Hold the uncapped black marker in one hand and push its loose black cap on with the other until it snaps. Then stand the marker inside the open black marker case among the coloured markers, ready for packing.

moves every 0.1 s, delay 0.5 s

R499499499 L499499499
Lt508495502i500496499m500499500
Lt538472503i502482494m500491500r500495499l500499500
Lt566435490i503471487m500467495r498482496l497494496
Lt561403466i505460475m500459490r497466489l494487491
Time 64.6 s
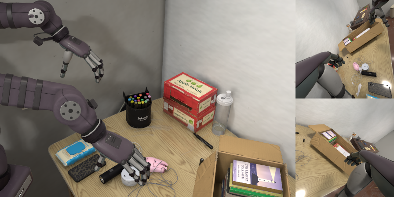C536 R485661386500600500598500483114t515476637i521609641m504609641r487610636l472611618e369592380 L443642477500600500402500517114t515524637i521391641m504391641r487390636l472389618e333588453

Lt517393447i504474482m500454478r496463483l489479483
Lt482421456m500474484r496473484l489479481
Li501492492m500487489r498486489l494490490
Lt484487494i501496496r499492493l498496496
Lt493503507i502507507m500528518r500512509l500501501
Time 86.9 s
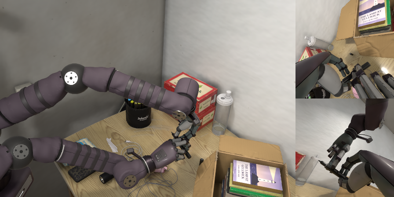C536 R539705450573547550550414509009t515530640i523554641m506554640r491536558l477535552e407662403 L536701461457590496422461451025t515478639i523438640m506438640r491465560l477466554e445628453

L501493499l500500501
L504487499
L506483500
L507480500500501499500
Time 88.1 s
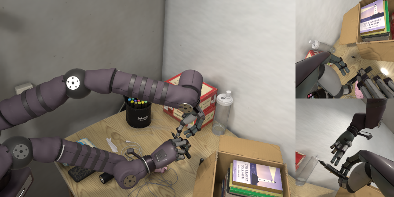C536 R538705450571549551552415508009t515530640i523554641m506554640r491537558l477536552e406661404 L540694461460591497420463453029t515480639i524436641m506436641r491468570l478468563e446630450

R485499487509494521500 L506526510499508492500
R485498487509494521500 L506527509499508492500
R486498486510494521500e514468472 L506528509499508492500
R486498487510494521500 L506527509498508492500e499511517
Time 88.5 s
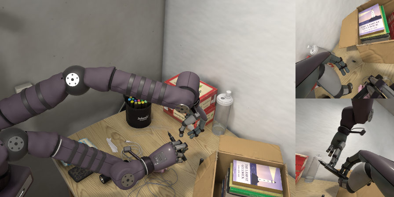C536 R534704446557556560568427503009t515530640i523554641m506554640r491537558l477536552e406649402 L544700465467594499413469462029t515480639i524436641m506436641r491468570l478468563e445630455

R486499487510494520500 L507527509498508492500
R486499487509494520500 L508527508499508492500
R486500486509494521500 L509527507499507492500
R486499486510494521500 L511526506499508492500
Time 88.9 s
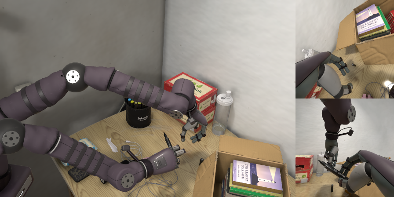C536 R528705443538561570585447501009t515530640i523554641m506554640r491537558l477536552e410636394 L547710468476597501407477472029t515480639i524436641m506436641r491468570l478468563e443631460

R486500486510494521500 L512526505499508492500
R486500487510494520500e517493463 L516523502499508492500
R486501487509494520500e516497466 L518521498499507492500
R486501487509495521500e515500468 L517518497499506494500
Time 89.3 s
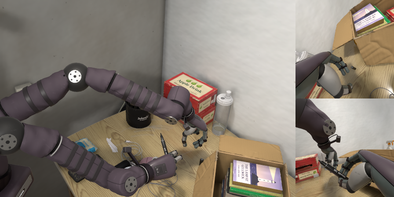C536 R522705439518559579595470502009t515530640i523554641m506554640r491537558l477536552e415627382 L551720472485599501403486481029t515480639i524436641m506436641r491468570l478468563e443635465

R487501487509495520500e515503469 L513514497499505495500
R488501488509495518500e512505474 L508507498
R490501490507496514500
R493500494504497509500 L500499499500500499500
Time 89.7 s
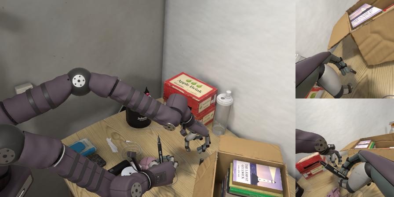C536 R516705435498551586600494506009t515530640i523554641m506554640r491537558l477536552e420623369 L557729473494600501401494491029t515480639i524436641m506436641r491468570l478468563e445643467

hold
hold
hold
hold
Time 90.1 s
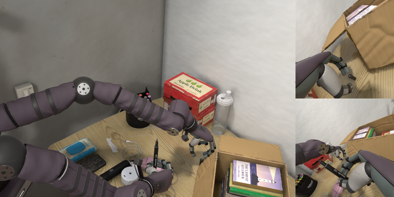C536 R511705431482539590598517512009t515530640i523554641m506554640r491537558l477536552e424624359 L562734472499600500400499497029t515480639i524436641m506436641r491468570l478468563e447650466

L503504499i500501500
L507510498
R499499499 L506517498
L503518498
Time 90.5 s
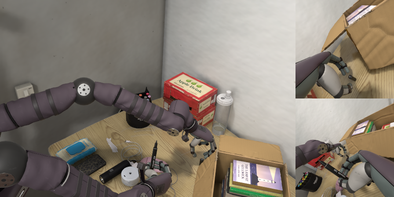C536 R510705431478536591596522515009t515530640i523554641m506554640r491537558l477536552e425624358 L562734472500600500400500497029t515480639i524436641m506436641r491468570l478468563e447650466

L500512499
L499505499
hold
hold
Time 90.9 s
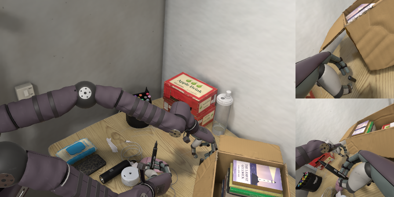C536 R510705431478536591596522515009t515530640i523554641m506554640r491537558l477536552e425624358 L564738472500600500400500497029t515480639i524437641m506436641r491468570l478468563e449655464

Lt500496501i500506500m500505500
L498499499
Lt500496501i500506500m500505500
Lt500495500i500506500m500505500
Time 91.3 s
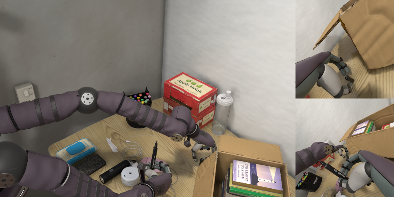C536 R510705431478536591596522515009t515530640i523554641m506554640r491537558l477536552e425624358 L564741472500600500400500497029t515480639i524437641m506436641r491468570l478468563e450658464

Lt500494500i500506500m500505500
Lt500494500i500506500m500506500
Lt500494500i499506500m500506500
Lt500499499i499507499m500506499
Lt500494498i499503498m500502498l500500499
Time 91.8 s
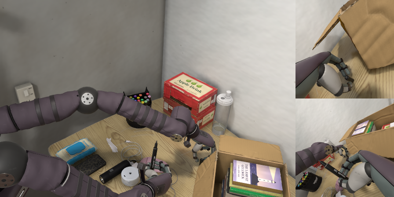C536 R510705430478536591596522515009t515530640i523554641m506554640r491537558l477536552e425624358 L564741472500600500400500497017t515475640i524444641m506442641r491468570l478468563e449658464

Lt501488496i499503497m500503497r500499497l500500497
Lt502482495i499503497m499504497r500500496
Lt502485496i498505498r500500496l500500497
Lt501487497i498507498m499507497r500499496l500499497
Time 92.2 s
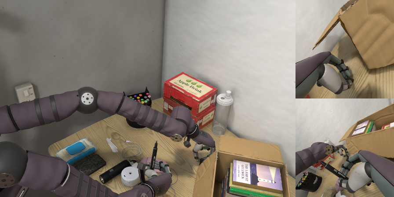C536 R510705430478536591596522515009t515530640i523554641m506554640r491537558l477536552e425624358 L564741472500600500400500497008t515472641i524450642m507448641r491468570l478468563e449657464

Lr500499496l500499497
Li498507497l500499497
Lr500499497l500499497
hold
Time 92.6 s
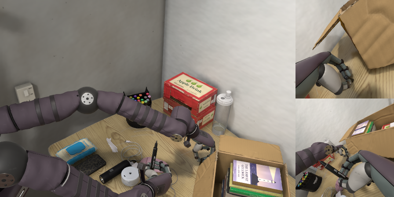C536 R510705431478536591596522515009t515530640i523554641m506554640r491537558l477536552e425624358 L564741472500600500400500497006t515469639i524449641m506447641r491468566l478468559e449658464

L499497499r500499497l500499497
L499496499
L498494499r500499498l499499498
L497490499
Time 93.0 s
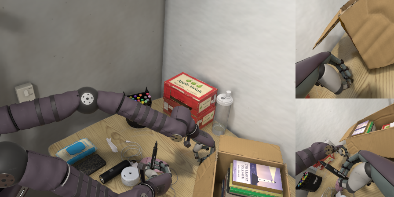C536 R510705431478536591596522515009t515530640i523554641m506554640r491537558l477536552e425624358 L564741472500600500400500497006t515469640i523450641m506447641r491467562l478467556e449657464

L491482501499501500500r500498499l499499499
L483473501498503500500
L474462498496506500500
L469453493494509500500e473459532
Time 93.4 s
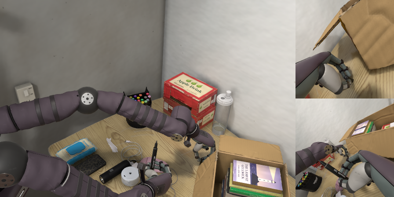C536 R510705431478536591596522515009t515530640i523554641m506554640r491537558l477536552e425624358 L564741472500600500400500497006t515469640i523450641m506447641r491465559l478466553e449657464

L467448488492511500500
L466447486491512501500
L466446485491512501500
L467446483490513501500
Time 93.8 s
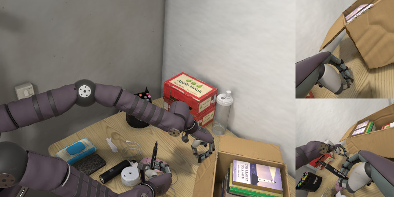C536 R510705431478536591596522515009t515530640i523554641m506554640r491537558l477536552e425624358 L560733473500600498400500500006t515469640i523450641m506447641r491464558l477465552e445647469

Rt500513496i499494498m500495498 L467447483490513501500
L468447483490513502500
L467447482490513502500
L467447482490513501500
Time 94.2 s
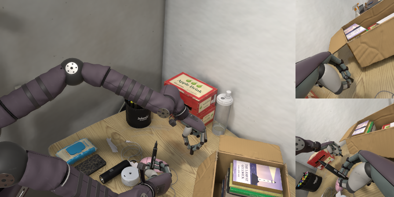C536 R510705431478536591596522515009t515530640i523554641m506554640r491537558l477536552e425624358 L547713467499599488401501515006t515469640i523450641m506447641r491464558l477465552e434633479

L466448481490513501500e479491514
L467449481490513501500
L465451479490514501500
L465455477490514501500t500488496i499506497
